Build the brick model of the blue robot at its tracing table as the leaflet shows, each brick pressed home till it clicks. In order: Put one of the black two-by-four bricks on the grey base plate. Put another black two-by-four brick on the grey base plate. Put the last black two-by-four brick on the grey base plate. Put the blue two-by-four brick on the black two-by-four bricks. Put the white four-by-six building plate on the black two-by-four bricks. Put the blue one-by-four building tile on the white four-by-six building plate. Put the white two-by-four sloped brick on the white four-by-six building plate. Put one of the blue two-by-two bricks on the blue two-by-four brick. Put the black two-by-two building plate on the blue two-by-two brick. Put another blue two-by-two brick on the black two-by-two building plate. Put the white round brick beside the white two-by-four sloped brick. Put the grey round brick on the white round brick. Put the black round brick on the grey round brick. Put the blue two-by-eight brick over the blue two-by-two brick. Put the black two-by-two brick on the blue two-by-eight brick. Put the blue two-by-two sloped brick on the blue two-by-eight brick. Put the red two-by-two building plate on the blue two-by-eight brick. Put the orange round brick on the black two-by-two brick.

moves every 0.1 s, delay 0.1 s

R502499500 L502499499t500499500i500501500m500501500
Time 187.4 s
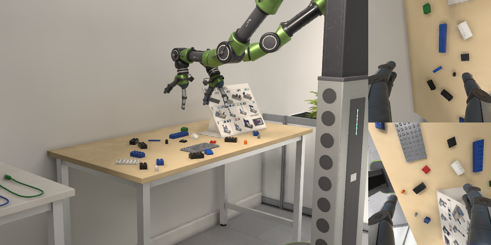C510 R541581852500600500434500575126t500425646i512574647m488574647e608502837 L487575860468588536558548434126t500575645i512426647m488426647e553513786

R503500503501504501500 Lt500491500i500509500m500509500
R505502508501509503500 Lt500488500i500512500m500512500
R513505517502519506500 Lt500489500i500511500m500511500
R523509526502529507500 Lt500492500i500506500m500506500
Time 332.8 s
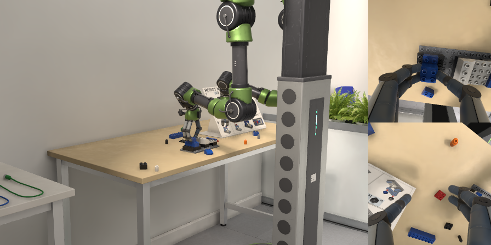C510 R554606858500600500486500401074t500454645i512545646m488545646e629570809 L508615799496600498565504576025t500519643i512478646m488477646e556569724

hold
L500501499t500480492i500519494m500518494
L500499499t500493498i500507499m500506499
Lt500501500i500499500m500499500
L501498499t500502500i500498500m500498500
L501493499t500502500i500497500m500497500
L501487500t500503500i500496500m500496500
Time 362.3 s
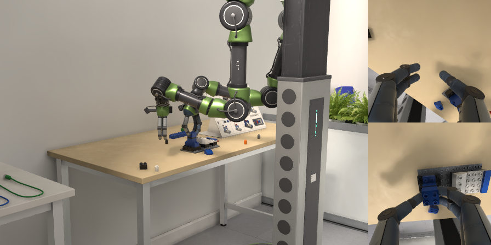C510 R508609799502600503566497575025t500481643i512523646m488523646e603567810 L475606770500600500505500600038t500528645i512473647m488473646e554570729

R501503500
R501502500
hold
hold
hold
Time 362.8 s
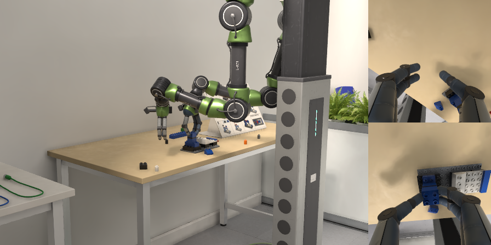C510 R508609799502600503566496575025t500480643i512522646m488523646e603567810 L474606770500600500505500600038t500528645i512473647m488473646e554570729

R501501499t500519492i500482494m500482494 L509499496500507500500
R501499499t500507498i500494499m500494499 L517499493500516500500
Rt500499500i500501500m500501500 L526500488500528502500
R501498499t500498500i500502500m500502500 L528500486501537504500
R501493500t500497500i500503500m500503500 L516500489503540511500
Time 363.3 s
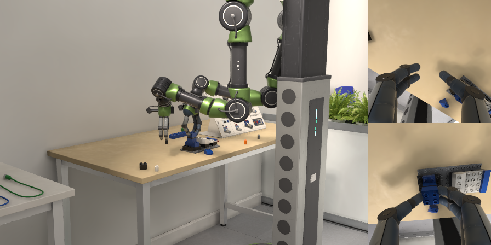C510 R508609799502600503566496575027t500479644i512524647m488524646e603567810 L478606769500600500518500598038t500528645i512473647m488473646e556570728

R502487501t500497500i500503500m500503500 L499499495504539519500
R505476505500501501500 L486499498504537525500
R510469513500502501500t500497501 L480499498501536528500
R523470530499503501500t500496501i500501500 L478499494497535529500
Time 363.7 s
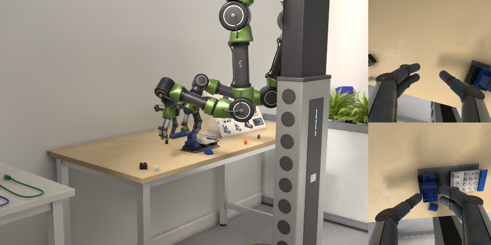C510 R508606799502600503566497575034t500476644i512527647m488527647e603567810 L480606766485599506556503583038t500528645i512473647m488473646e560569728

R537478547499503500500t500496501i500501500m500501500 L479500489492535529500
R548490561499504500500t500497501 L481501484488535527500
R553499568499506500500t500498501 L483500480484536526500
R554506570500508500500 L486500476481536523500
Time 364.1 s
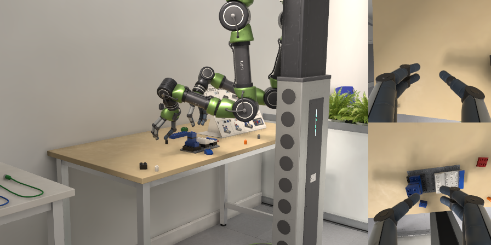C510 R516598810501600501569498573039t500472645i512528647m488528647e610568812 L472606764459591512578527557038t500528645i512473647m488473646e563569727

R554511570500510500500 L489500472478536521500
R554513570500511500500 L492501469476536517500
R554515569500512500500 L495501467474536514500
R553514568500512500500 L499501464472537509500
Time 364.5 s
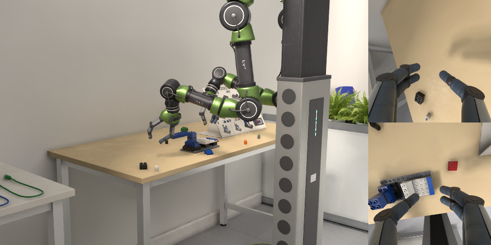C510 R533601831501600500575499566040t500471645i512528647m488528647e622570812 L467606756444582514582554517038t500528645i512473647m488473646e566568726

R551514565500512500500 L502501463471537505500
R543511555501510500500 L506501461471536501500
R533508542501507500500 L510502460471535497500
R521505525501504500500 L514502459471535493500
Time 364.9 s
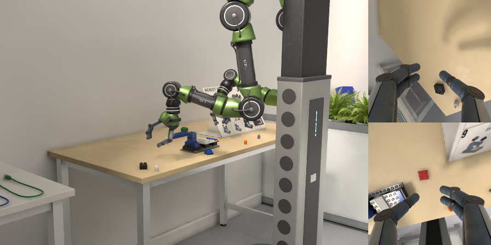C510 R548605851500600499583501556040t500471645i512528647m488528647e628570809 L467606745442580513575559469038t500528645i512473647m488473646e569568726

R511502513 L518503458472534489500
L523503459474534485500
L527503460476533481500
L530502463479532477500
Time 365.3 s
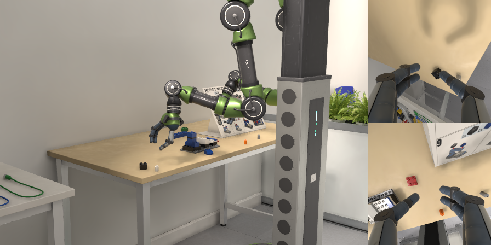C510 R553606858500600500585500553040t500471645i512528647m488528647e628570808 L472608731456589507557534425038t500528645i512473647m488473646e571567727

L533502466482532474500
L536503472487531472500
L535503476492532471500
L519504479495536477500
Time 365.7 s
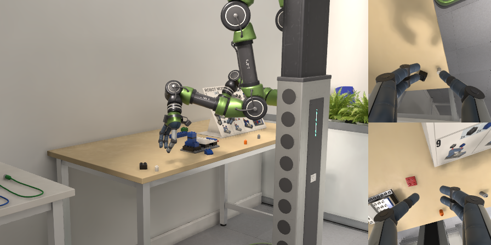C510 R553606858500600500585500553040t500471645i512528647m488528647e628570808 L481609721478598501536509407038t500528645i512473647m488473646e571567728

L497504479497540484500
L474506479498543492500
L459508479499541496500
L457512483499532499500
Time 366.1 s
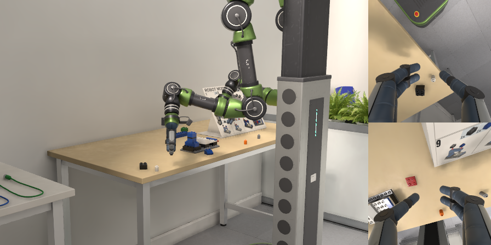C510 R553606858500600500585500553040t500471645i512528647m488528647e628570808 L482611714500600501492501400038t500528645i512473647m488473646e568568730

L461513487499522500500
L474511492
hold
hold
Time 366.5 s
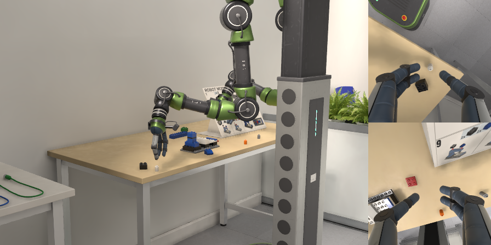C510 R553606858500600500585500553040t500471645i512528647m488528647e628570808 L472614711501600500470500405038t500528645i512473647m488473646e562569730

hold
hold
L500506501500500501500t500496500i500504500m500504500
L500512502t500495500i500505500m500505500
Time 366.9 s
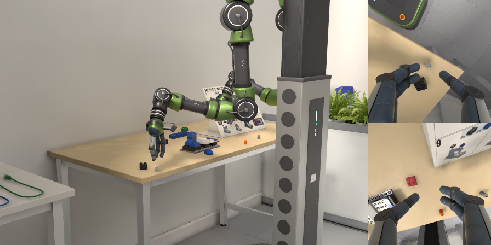C510 R553606858500600500585500553040t500471645i512528647m488528647e628570808 L470615710501600500468500405037t500527645i512474647m488474646e561569730

L501519502t500495500i500505500
L501522502t500495500i500505500m500505500
L501522501t500495500i500505500m500505500
L501519500t500495500i500505500m500505500
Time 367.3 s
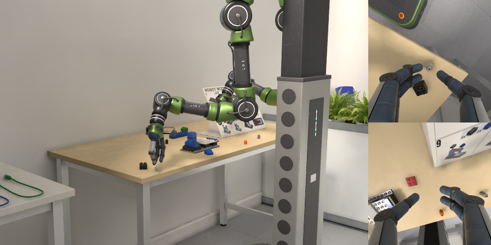C510 R553606858500600500585500553040t500471645i512528647m488528647e628570808 L470620711500600500468500405026t500522645i512479647m488479646e562569730

L501514500t500495500i500505500m500505500
L501510499t500495500i500505500m500505500
Lt500495500i500505500m500505500
Lt500495500i500505500m500505500
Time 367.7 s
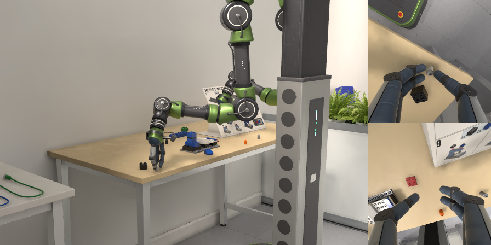C510 R553606858500600500585500553040t500471645i512528647m488528647e628570808 L470625711500600500468500405014t500516645i512485647m488485647e562569730

L501500500t500495500i500505500m500505500
Lt500495500i500505500m500505500
Lt500501500i500500499m500505500
Lt500497499i500503499m500501499
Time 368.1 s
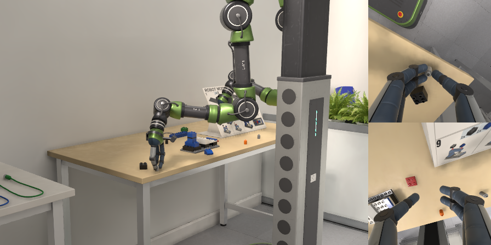C510 R553606858500600500585500553040t500471645i512528647m488528647e628570808 L470625711500600500468500405007t500512646i512488647m488489647e562569730

Lt500494497i500505498m500503498
Lt500491496i500506498m500503498
Lt500494497i500505498
Lt500495498
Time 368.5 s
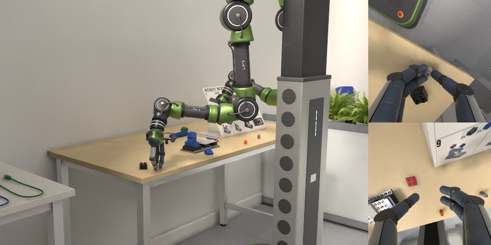C510 R553606858500600500585500553040t500471645i512528647m488528647e628570808 L470625711500600500468500405005t500511645i512488647m488490646e562569730

Li500506498
hold
hold
L504487507500503500500
L507474518500507500500m500504499
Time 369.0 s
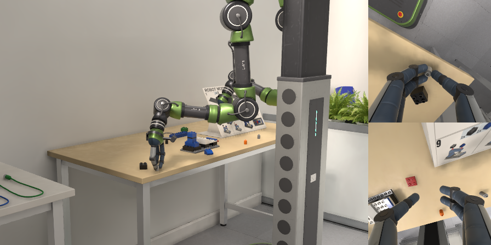C510 R553606858500600500585500553040t500471645i512528647m488528647e628570808 L470625711500600500468500405005t500511645i512488647m488490646e562569730

L511465538501515500500t500494498
L515462557501522500500
L518464571501528499500i500507497m500504498
L520467578501532499500t500493498m500505498
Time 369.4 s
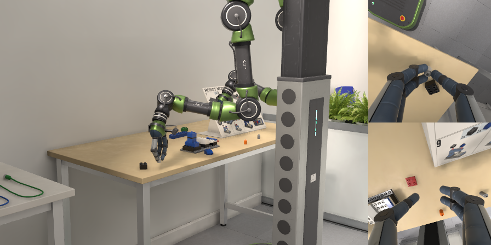C510 R553606858500600500585500553040t500471645i512528647m488528647e628570808 L472617720500600500457500410005t500511645i512488647m488490646e566569729

L521470580502534499500
L523473581502535499500
L526475581502535499500
L530476581502535499500
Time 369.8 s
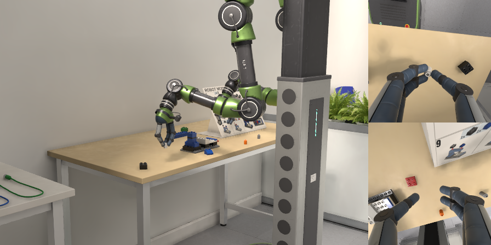C510 R553606858500600500585500553040t500471645i512528647m488528647e628570808 L478607744501600500429500429005t500511645i512488647m488490646e568568722

L533478580502535498500
L537479579502534498500
L541482578501534498500
L546484576501534498500
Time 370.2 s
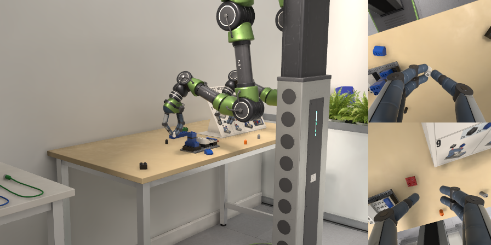C510 R553606858500600500585500553040t500471645i512528647m488528647e628570808 L488600768502600500409502459005t500511645i512488647m488490646e563568718

L550489575501533498500
L554493573501532498500
L558500571501531498500
L560509568501530498500
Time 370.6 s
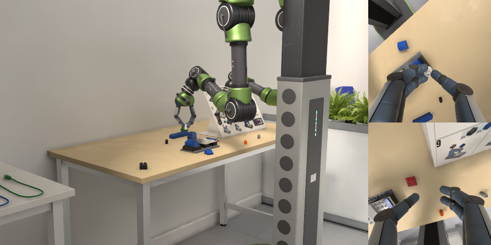C510 R553606858500600500585500553040t500471645i512528647m488528647e628570808 L502596791503600499400503493005t500511645i512488647m488490646e555569721

L558524562501527498500
L552538554501522498500
L538547539501516499500
L525547525
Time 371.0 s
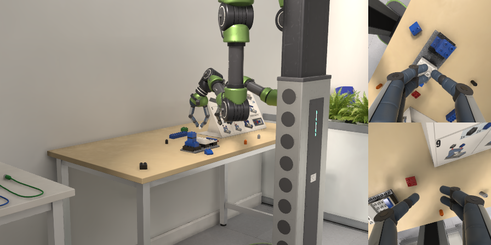C510 R553606858500600500585500553040t500471645i512528647m488528647e628570808 L521603813504600498403504524005t500511645i512488647m488490646e551570728

L513536512
L506521505
L502509501501501499500
hold
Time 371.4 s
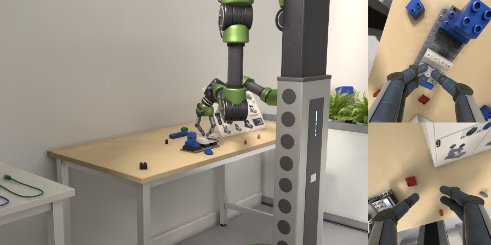C510 R553606858500600500585500553040t500471645i512528647m488528647e628570808 L526614817504600498405504530005t500511645i512488647m488490646e551570728

hold
hold
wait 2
L501502500
L501505500500500501500
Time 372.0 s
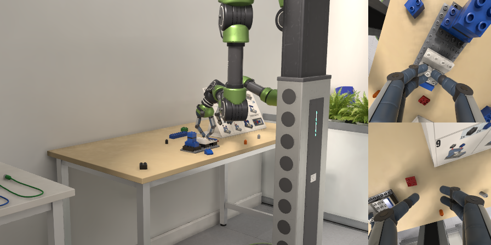C510 R553606858500600500585500553040t500471645i512528647m488528647e628570808 L526614817505600498405505530005t500511645i512488647m488490646e551570728

L501506501
L500506501
L499504500
L499502498
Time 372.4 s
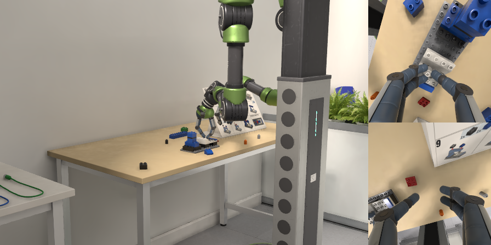C510 R553606858500600500585500553040t500471645i512528647m488528647e628570808 L526616818504600498405504530005t500511645i512488647m488490646e551570728

L500501497
L502501497
hold
L503501499
